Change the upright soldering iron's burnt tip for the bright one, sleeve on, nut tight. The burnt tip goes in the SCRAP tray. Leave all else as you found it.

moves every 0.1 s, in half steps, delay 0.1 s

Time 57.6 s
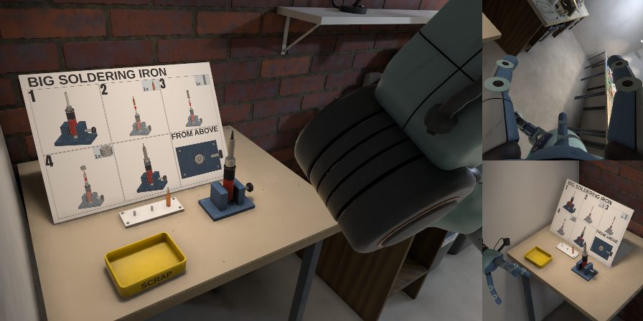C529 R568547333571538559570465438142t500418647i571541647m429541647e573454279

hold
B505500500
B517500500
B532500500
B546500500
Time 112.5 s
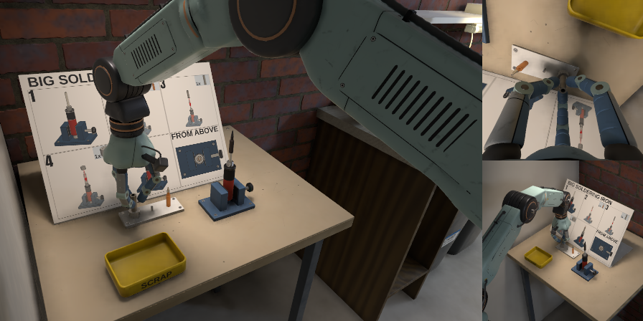C529 R455608398501600500408500461016t500484646i514508646m486508646e516507349

Rt500496500
R500498500
R500488500
R500472500
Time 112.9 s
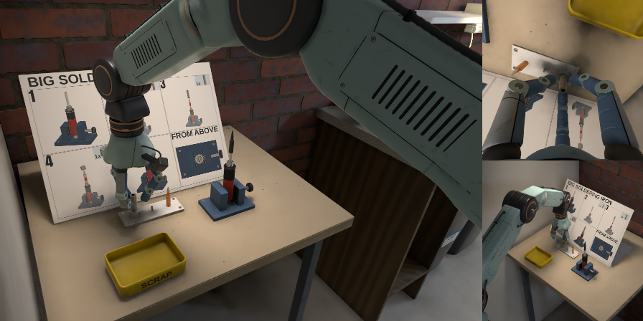C529 R455607398501600500408501461026t500479646i518510646m482511646e516507349

R500446500
R500424500
R500408500
R500396500
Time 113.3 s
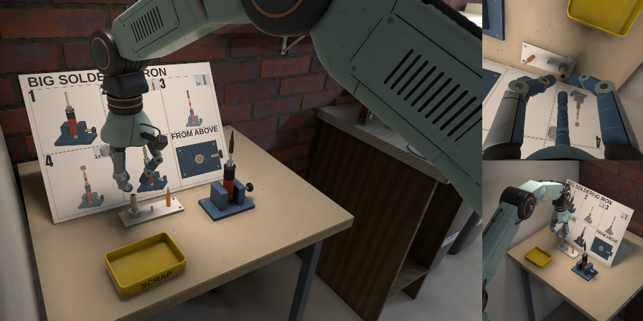C529 R455592398500600500408500461026t500479646i518510646m482511646e519500347

R500392500
R504394502
R516412508500504500500
R533430513500508500500
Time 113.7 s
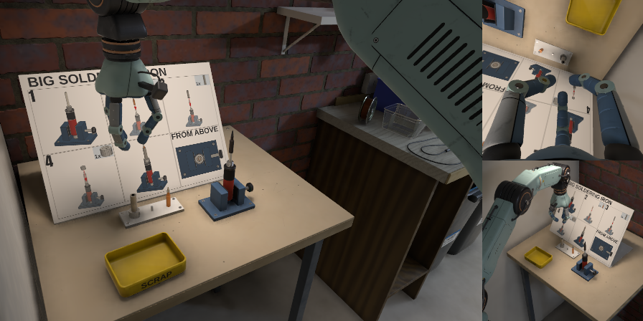C529 R456570398500600500408500462026t500479646i518510646m482511646e523492344

R559454520499512498500
R579474527499514498500
R593490532500518500500
R601496533500520500500
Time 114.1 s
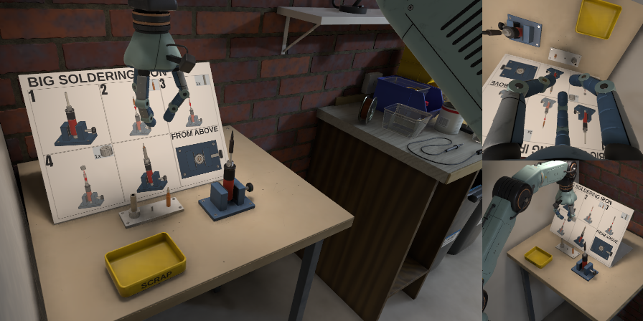C529 R472563404500600500404500472026t500479646i518510646m482511646e533482344

R605500535500520500500
R602500537500520500500
R594502533499518498500
R579506527500516497500
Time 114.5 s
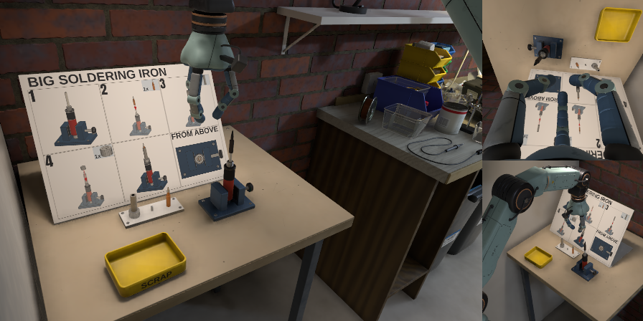C529 R494563412500600500401500486026t500479646i518510646m482511646e544476345

R559520520502512499500
R537538512500508500500
R518556506
R505564504
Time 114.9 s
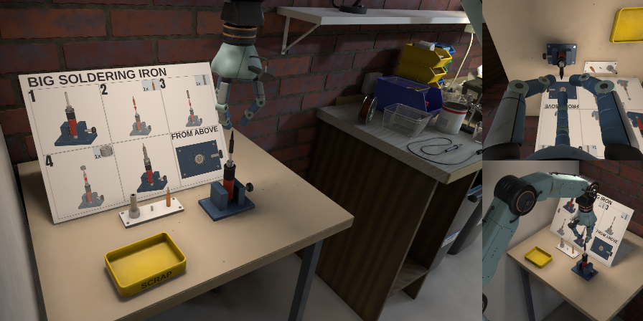C529 R503569415500600500400500493026t500479646i518510646m482511646e547475346

R500552500
R499532498
R500518497
R500506500
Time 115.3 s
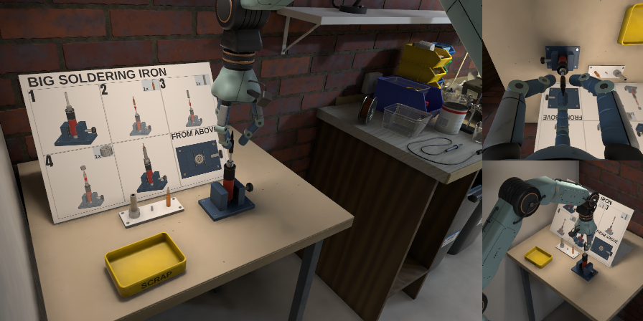C529 R503579415500600500400500493026t500479646i518510646m482511646e546478349

hold
hold
R500500500
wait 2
Rt500504500i496498500m504498500
hold
Rt500504500m504498500
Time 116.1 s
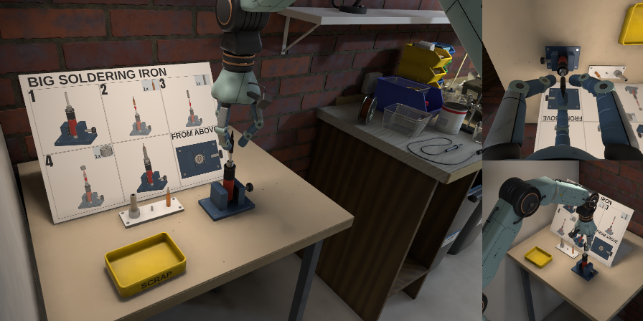C529 R503579415500600500400500493023t500481646i517510646m483510647e546478349

Rt500504500i496498500m504497500
Rt500504500i496498500m504497500
Rt500504500i496498500m504497500
Rt500504500i496498500m504498500
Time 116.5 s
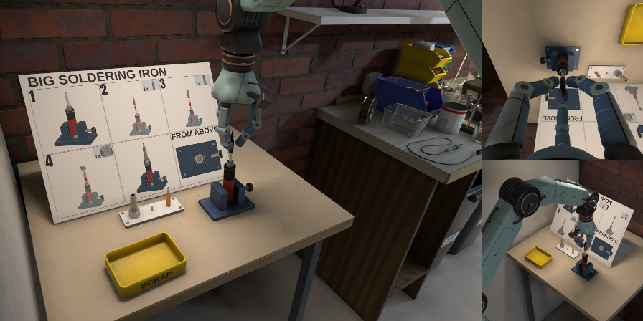C529 R503579415500600500400500493011t500486646i512507646m488506647e546478349

Rt500504500i496498500m505498500
Rt500504500i496497500m505498500
Rt500501500i498499499m502499499
Rt500504498i494496496m506496496
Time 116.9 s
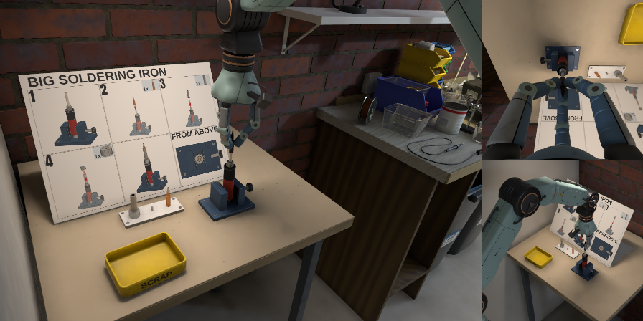C529 R503579415500600500400500493006t500489647i510506647m491506648e546478349

Rt500506496i491495494m509495494
R500494500
R500482500i492496496m508496495
R500466500i493496496
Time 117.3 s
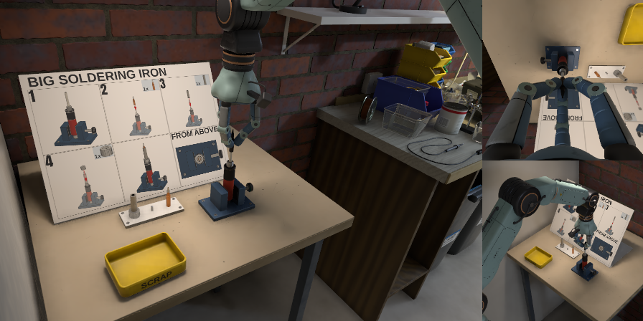C529 R503577415500600500400500493005t500489646i509505646m491505646e546478349

R500450500
R495446494503498500500
R489456483505496504500
R480476468509494508500
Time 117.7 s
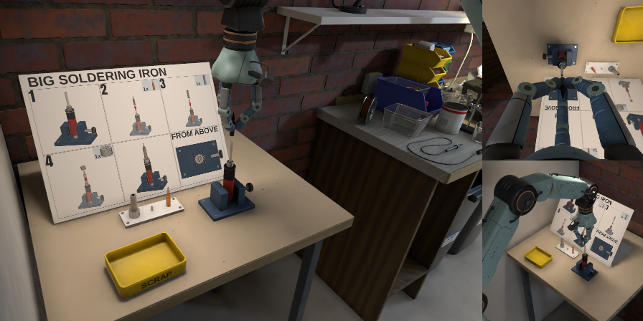C529 R502567413499600502400499491005t500489646i509505646m491505646e548473344

R470492455515490513500
R462502441519488518500
R458508429520486520500
R456516420522484521500
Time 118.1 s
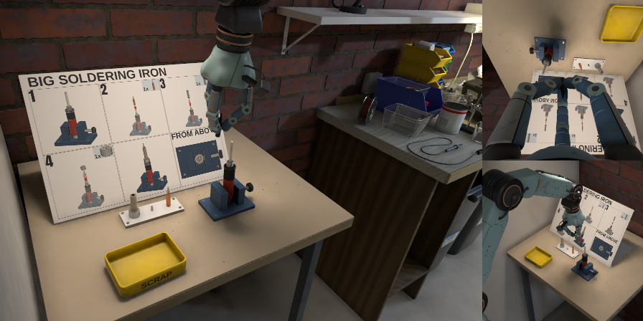C529 R494567401486598515402489482005t500489646i509505646m491505646e551464333

R456524418520484522500
R461534417518486524500
R466544417516486521500
R473550420512488519500
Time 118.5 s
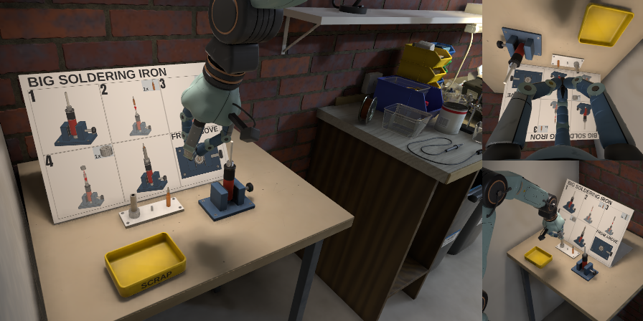C529 R485574384468591526408477469005t500490646i509505646m491505646e553460324

R479554428508490514500
R487550441506494511500
R490542455502496509500
R491538459501496507500i492497496m507495496
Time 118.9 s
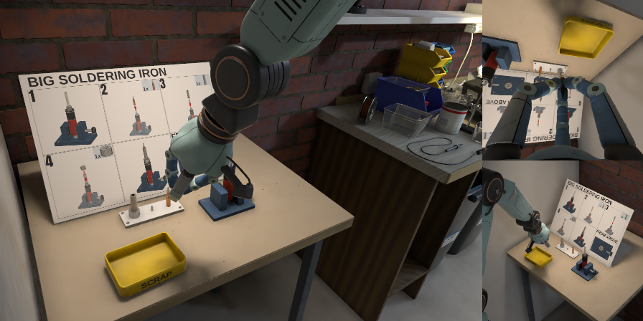C529 R482584371459587528412470463005t500490646i509505646m491505646e550460323

R492544453502494506500
R492548451502494506500
R494550449501496507500
R494542456499496506500
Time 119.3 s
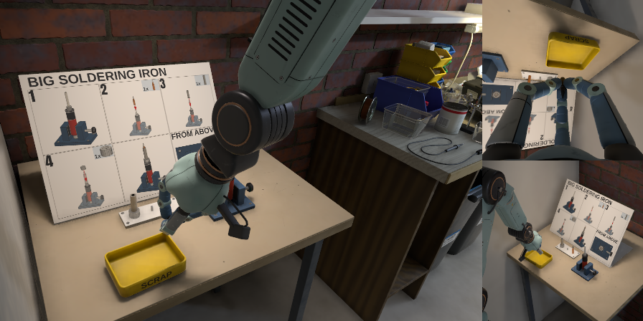C529 R480595361454584527415467459005t500490646i509506646m490504646e543464325

R496526472501496504500
R499514486
R499508493
Ri493495496m509497496
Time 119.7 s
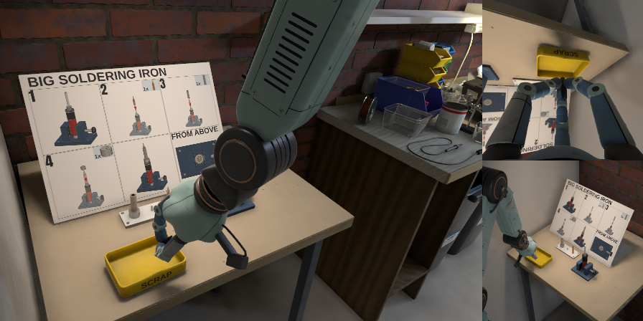C529 R479599357452583527416465458005t500490646i509506646m490504646e540466326

hold
hold
hold
R492508506
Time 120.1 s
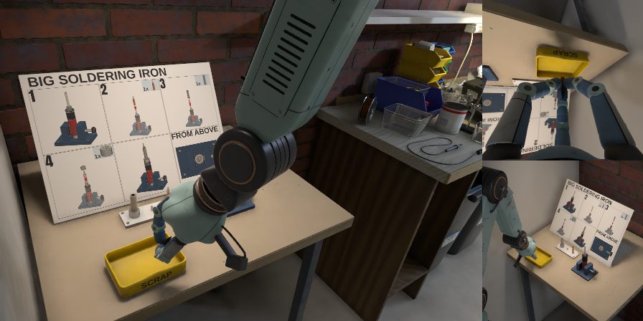C529 R479599357452583527416465458005t500490646i509505646m491505647e540466326

R481516512
R466528519
R456536524
R457548526
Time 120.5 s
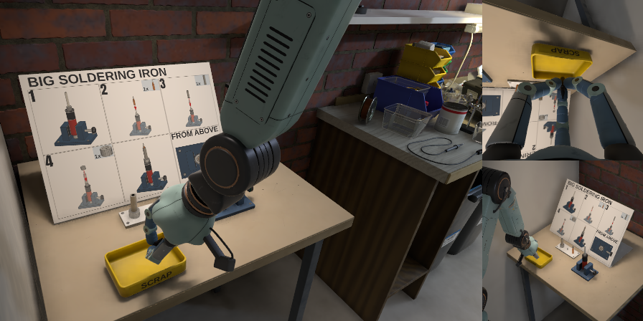C529 R474603360452583527416465458005t500490646i509505646m491505647e536469328

R463550524
R475540517
R486530508
R495516504
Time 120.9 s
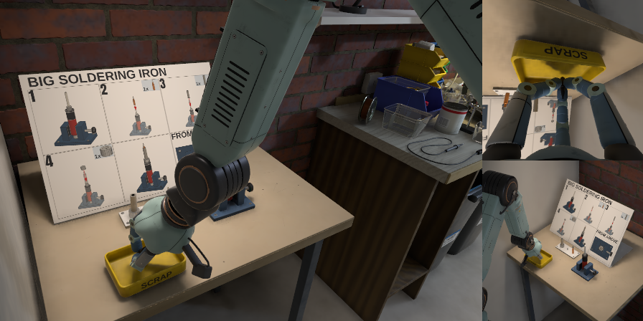C529 R467612364452583527416465458005t500490646i509505646m491505647e527479334

hold
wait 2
Rt500502499i496498498m504498498
Rt500501500i499500500m501500500
Rt500498500i502501500m498501500
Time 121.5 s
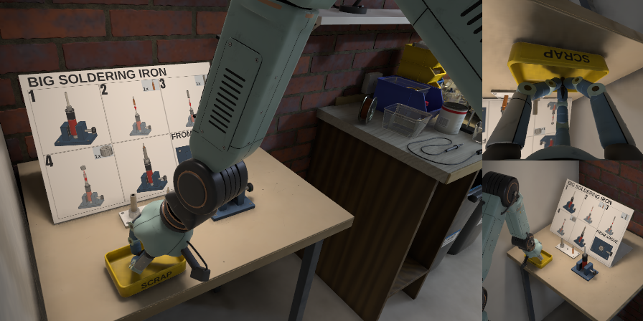C529 R467614364452583527416465458006t500489646i509505646m490505647e526480335

Rt500496500i504502500m496502500
Rt500494500i506503500m494504500
Rt500494500m495503500
Rt500497500
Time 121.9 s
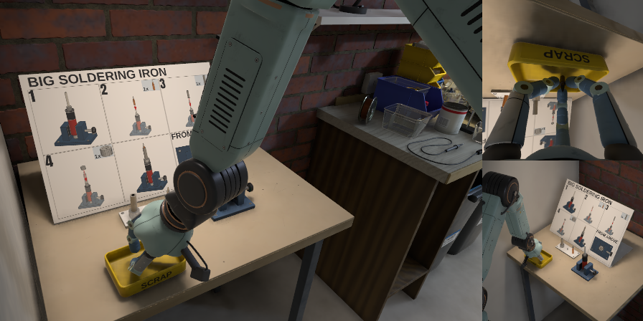C529 R467614364452583527416465458016t500484646i513508646m486507647e526480335

Rm499501500
R502492499
R503480498
R506462495
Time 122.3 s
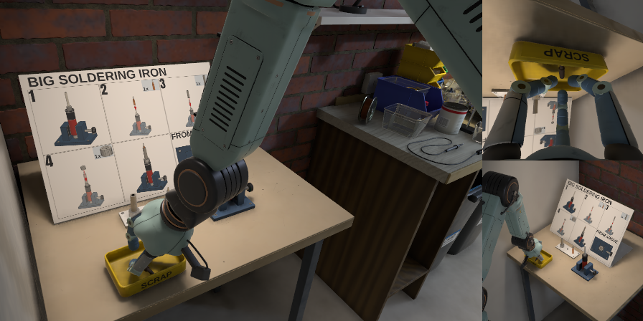C529 R467612364452583527416465458020t500482646i516509647m484509647e526480334

R511444494
R512434503498500497500
R509432518494502492500
R504444538491502485500
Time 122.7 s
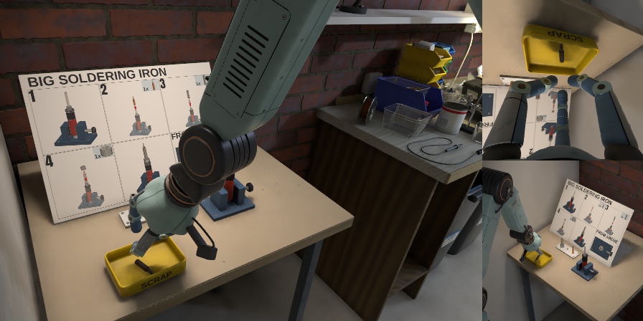C529 R469600364453584526416466458020t500482646i516509647m484509647e533472330

R500458556487502477500
R501470573485504474500
R501482586482506471500
R499492587481506472500
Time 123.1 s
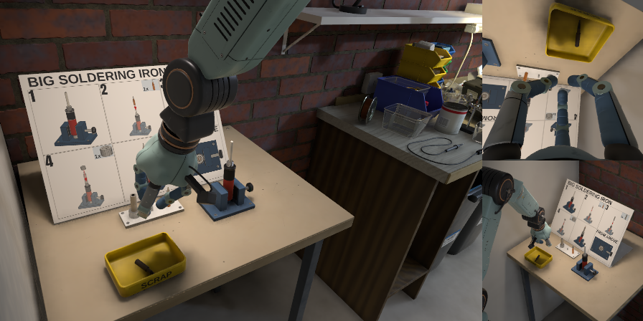C529 R470592379471594517409479464020t500482646i516509647m484509647e537471333

R499502577484504477500
R499510574487504477500
R499520574488504479500
R499526574488504479500
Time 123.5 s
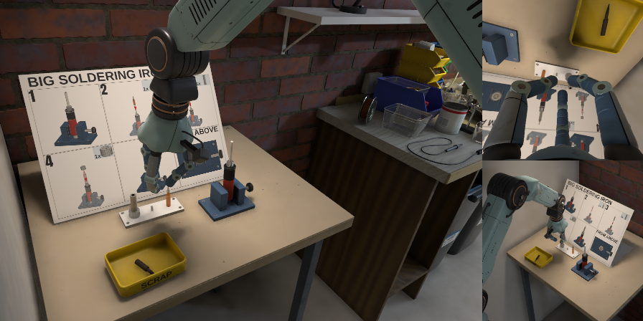C529 R470593394487599507406490468020t500482646i516509647m484509647e533479341

R500528568491504482500
R499522551493504488500
R500514533497504492500
R499508518499502496500
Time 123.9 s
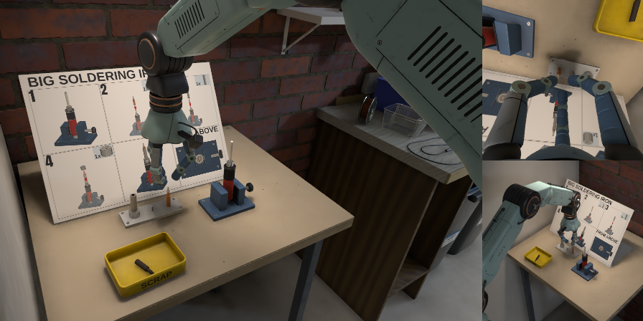C529 R471598407499600500404499472020t500482646i516509647m484509647e527495351

R499504508
hold
R500500500500500500500
R500500500
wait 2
R498514501t500499500i501500500m499501500
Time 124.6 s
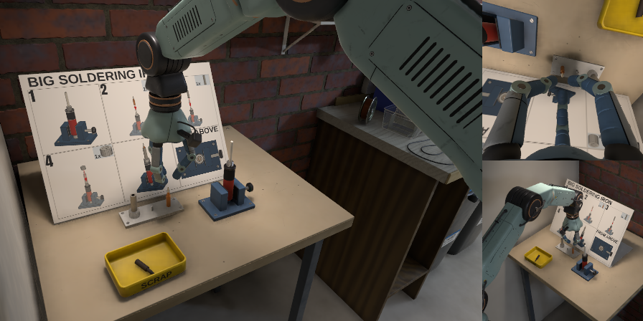C529 R470599408500600500404500472020t500482646i516509647m484509647e525498353

R500530503
R501548502
R500556500
R500550500
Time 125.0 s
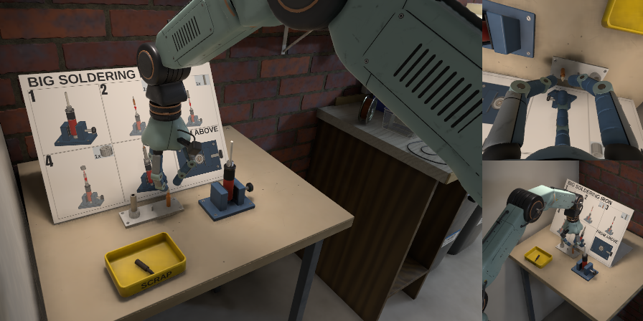C529 R470607408501600500404500472022t500481646i516509647m483510647e524504355

R500534500
R500516500
hold
R500500500
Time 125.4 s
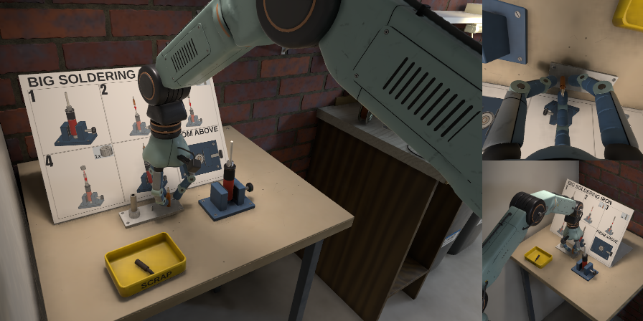C529 R470613409500600500404500472022t500481646i517509647m483510647e523506355

hold
Rt500504501i495498500m505497500
hold
Rt500505500i495497500m505497500
Rt500506500i495497500m505497500
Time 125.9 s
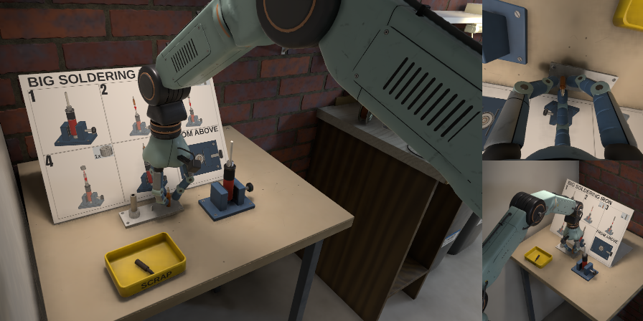C529 R470613409500600500404500472013t500485647i512507647m488507647e523506355

Rt500506500i495497500m505497500
Rt500506500i495497500m505497500
Rt500501499i499499499m506497499
Rt500504498i495497497m505497497
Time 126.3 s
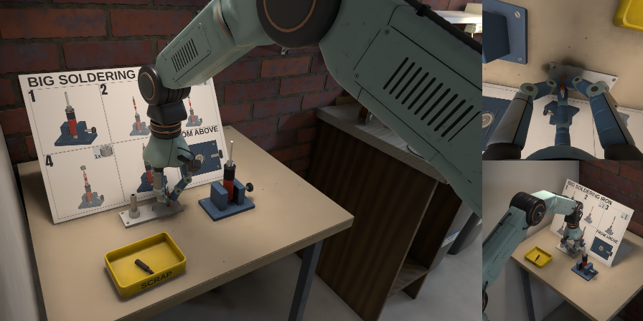C529 R470613409500600500404500472006t500489648i510506648m491505648e523506355

Rt500508496i490494494m508495494
Rt500507497i492495496m506496496
R500498500
R500488500
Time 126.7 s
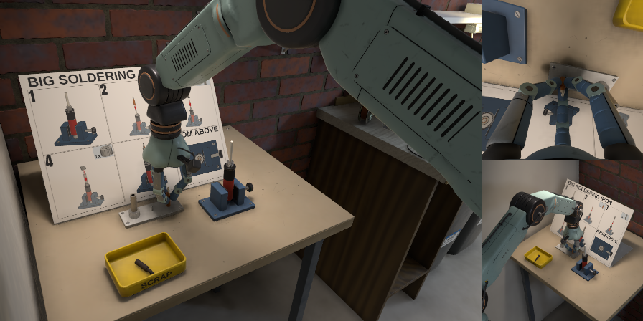C529 R470613409500600500404500472005t500489647i509506647m492505647e523506355

R500474500
R500454500
R500434500
R500416500
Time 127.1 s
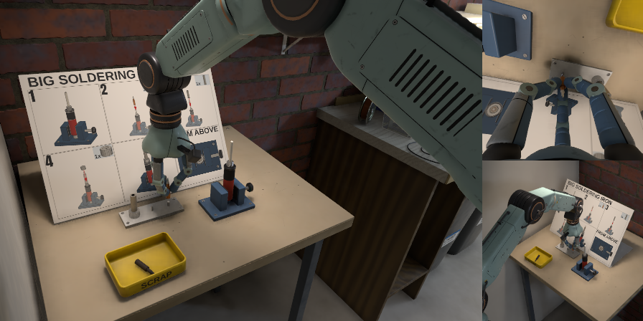C529 R470603409500600500404500472005t500489647i509506647m492505647e525501354

R500404500
R500400500
R500398500
R506406501t500507497i492495496m507495496
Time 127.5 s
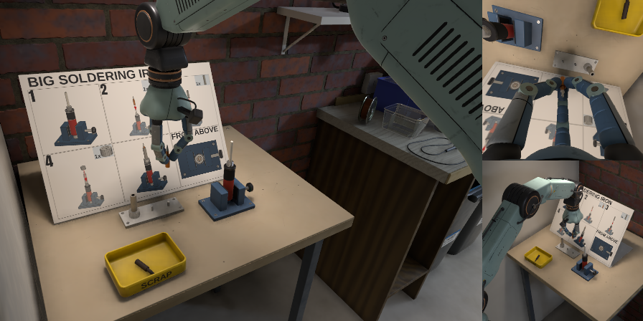C529 R471582409500600500404500472005t500489647i509506647m492505647e528492350

R514414505499502498500t500506497i493495496m506496496
R531432507499506498500
R550452509500510500500
R574472514500514500500
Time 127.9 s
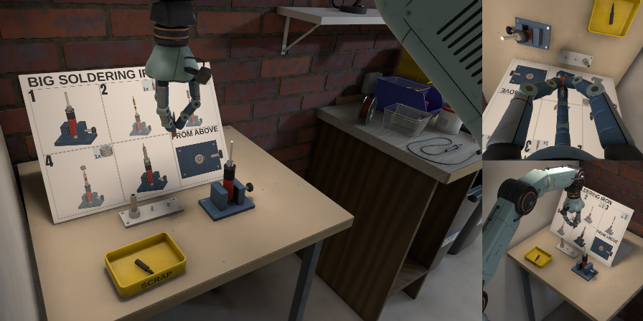C529 R477567410500600500403500476005t500489647i509506647m492505647e534484347

R589488517500516500500
R592498517500516500500
R582500515499516498500
R568504513499514498500
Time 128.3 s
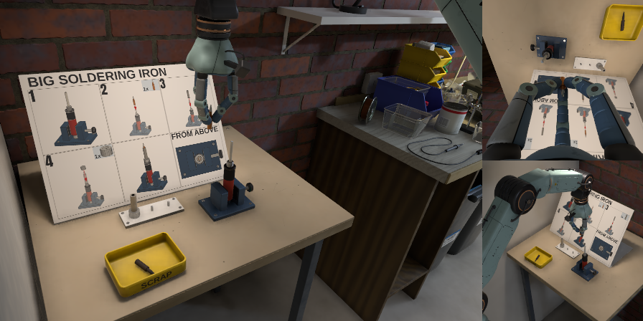C529 R494566413500600500401500486005t500489647i509506647m492505647e542478346

R550510509500510500500
R529516505
R511518501
R503512500
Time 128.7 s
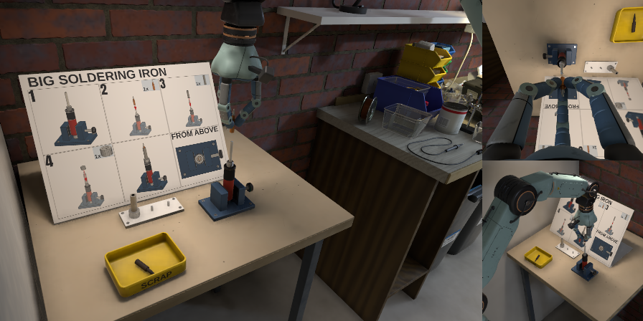C529 R503568415500600500400500492005t500489647i509506647m492505647e547475346

R501506502
Ri493494496m505496497
hold
hold
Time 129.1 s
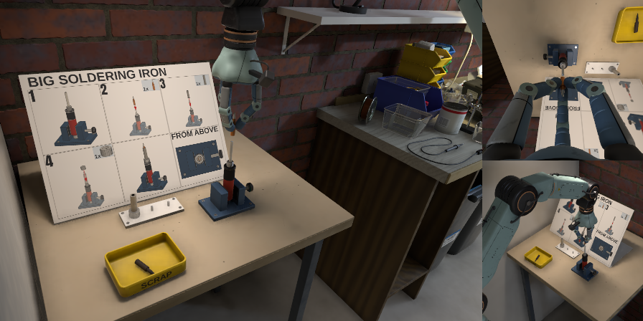C529 R503569415500600500400500492005t500489647i509505647m492505647e547475347

R502506499
R502510499
R502512499
R500512500
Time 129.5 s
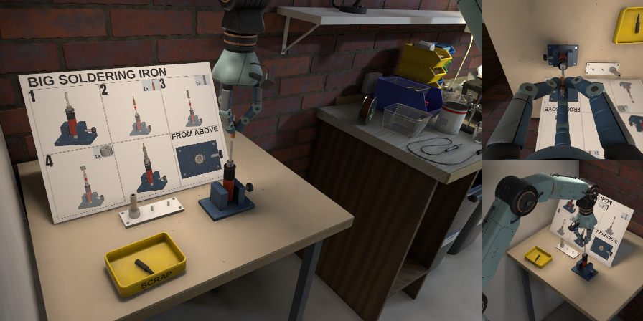C529 R503571415500600500400500492005t500489647i510505647m492505647e547476347

R498512501
R498512504
R498510501
R500508500
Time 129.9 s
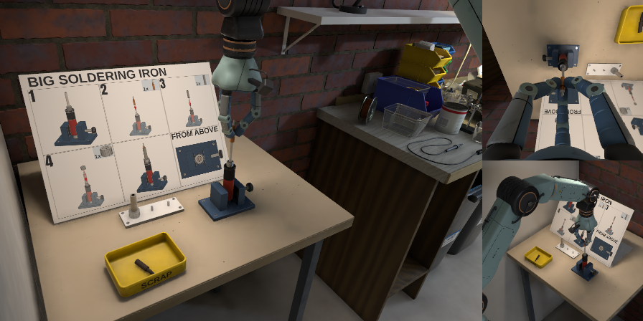C529 R503573415500600500400500492005t500489647i510505647m492505647e546477348

hold
hold
hold
R500508500
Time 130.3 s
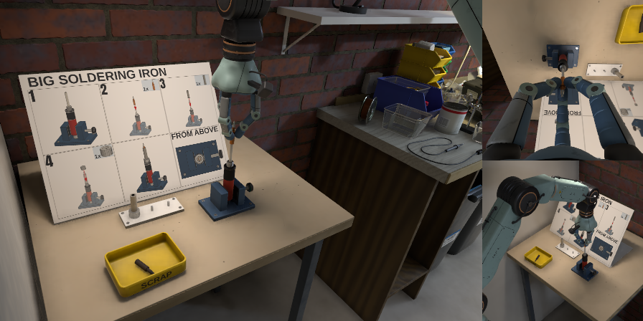C529 R503574415500600500400500492005t500489647i510505647m492505647e546477348

R500514500
R500518500
R500520500
R500518497m504496498
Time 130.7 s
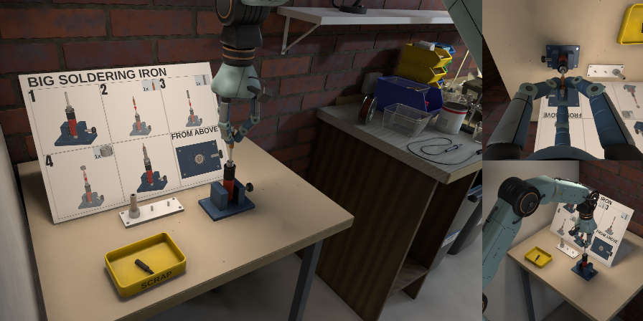C529 R503578415500600500400500492005t500489647i510505647m492505647e546478349

R500514497
R500508500
hold
Rt500507497i492494495m506496497
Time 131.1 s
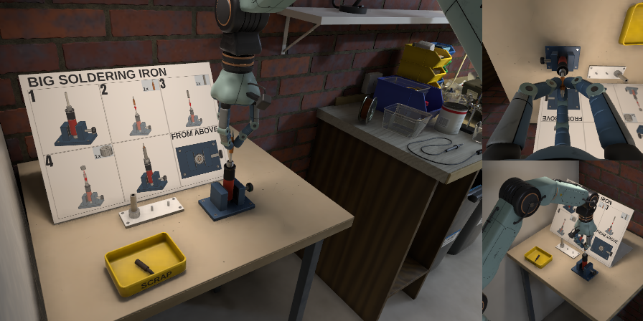C529 R503579415500600500400500492005t500489647i509505647m491505647e545478349

Rt500508496m507495496
Rt500506497i493495496m506496497
Rt500502499i498498499m502499499
Rt500499500i501500500m499501500
Rt500497500i503502500m497502500
Rt500495500i505502500m495502500
Rt500489499i510506499m490506499
Rt500492500i507504500m492504500
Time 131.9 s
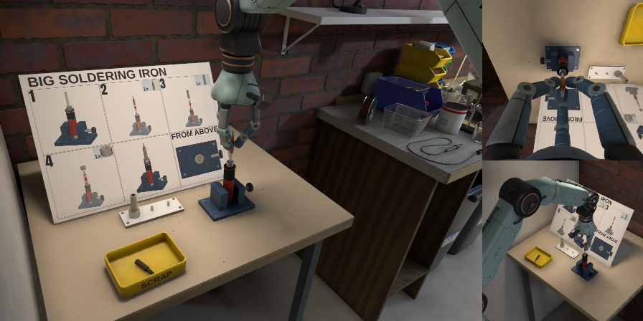C529 R503580415500600500400500492013t500485647i513507647m488507647e545479349

Rm495503500
Ri501501500
hold
R500498500
R500486500
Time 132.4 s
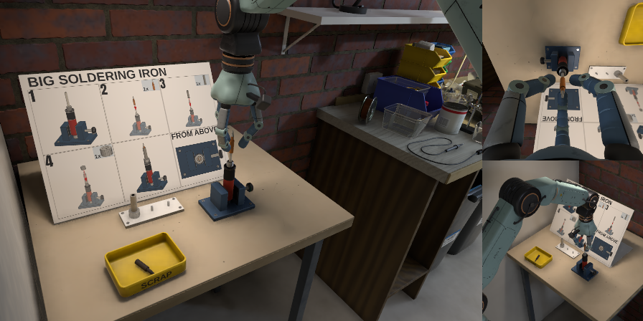C529 R503580415500600500400500492027t500478647i518511647m482510647e545478349

R500470500
R500448500
R496436498
R484438495500498500500
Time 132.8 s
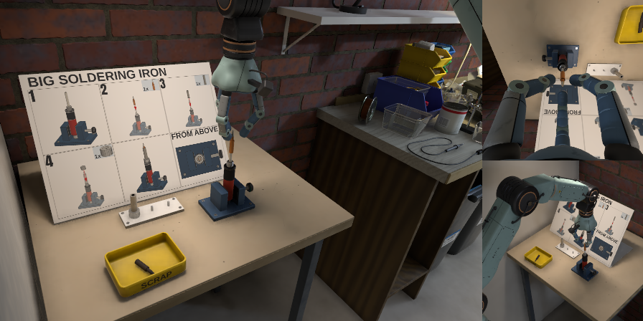C529 R503571415500600500400500492027t500478647i518511647m482510647e546476348

R467454490500494500500
R444476480499488498500
R424492473499484498500
R407500468500482500500
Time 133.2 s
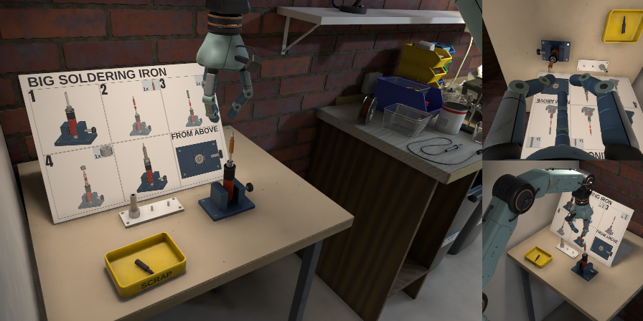C529 R492563411501600500401501484027t500478647i518511647m482510647e542476345

R397500466500482500500
R393500464500480500500
R396504464498480501500
R406512467500482503500
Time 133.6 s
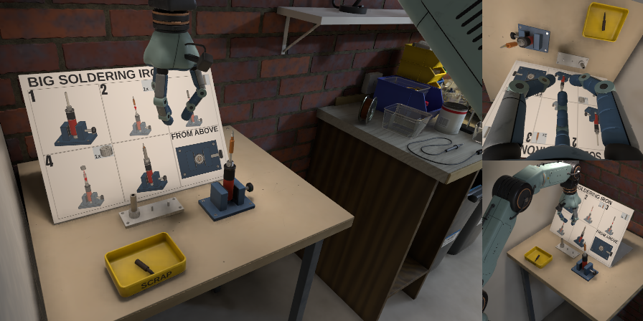C529 R472563404501600500404501472027t500478647i518511647m482510647e534482344

R417524471501484502500
R438544479501486502500
R462568487498492501500
R481590495498496501500
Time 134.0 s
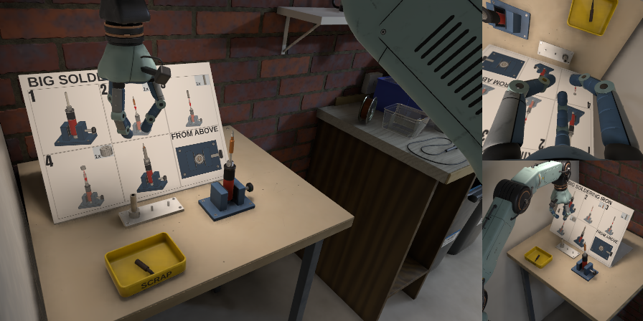C529 R456570398501600500408501461027t500478647i518511647m482510647e523491344

R494600499
R502598499
R502584499
R500558500
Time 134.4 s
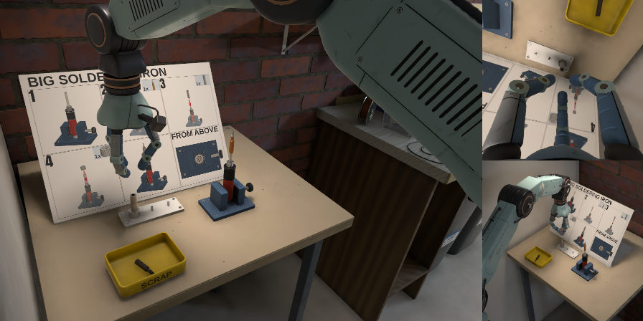C529 R455591398501600499408501460027t500478647i518511647m482510647e519499346

R500534500
R500516500
R500508500
hold
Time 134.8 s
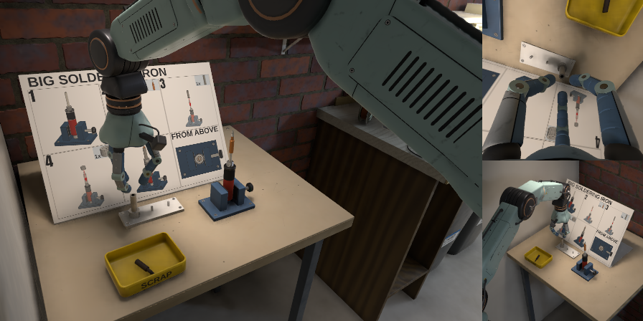C529 R454598398500600500408500461027t500478647i518511647m482510647e517503348

hold
hold
R503510500t500504498i496498498m504498498
R503522500t500508497i492495496m508496496
R501534502t500503499i497498499m503499499
